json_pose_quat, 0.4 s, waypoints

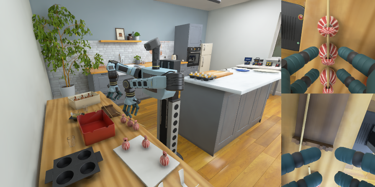R 387 -121 127, 0 2 -100, -98 -22 0, 15, tips 19 -15 109, 19 15 109, -19 16 109, -19 -16 109. L 377 138 105, 0 0 -100, 98 21 0, 25, tips 19 21 131, 19 -20 131, -19 -21 131, -19 21 131. Base. Camera 773 888 540, -51 -80 -32, -84 54 -2
{"right": {"position": [0.387, -0.121, 0.127], "rotation": [0.005, -0.780, 0.626, 0.007], "gripper": 0.015, "thumb": [0.019, -0.015, 0.109], "index": [0.019, 0.015, 0.109], "middle": [-0.019, 0.016, 0.109], "ring": [-0.019, -0.016, 0.109]}, "left": {"position": [0.377, 0.138, 0.105], "rotation": [0.002, -0.627, -0.779, -0.001], "gripper": 0.025, "thumb": [0.019, 0.021, 0.131], "index": [0.019, -0.020, 0.131], "middle": [-0.019, -0.021, 0.131], "ring": [-0.019, 0.021, 0.131]}, "base": [0.000, 0.000, 0.000]}

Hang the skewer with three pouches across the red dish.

{"right": {"gripper": 0.014}, "left": {"position": [0.380, 0.121, 0.065], "rotation": [0.001, -0.626, -0.780, -0.001], "gripper": 0.017, "thumb": [0.019, 0.017, 0.131], "index": [0.019, -0.018, 0.131], "middle": [-0.019, -0.018, 0.131], "ring": [-0.019, 0.017, 0.131]}}
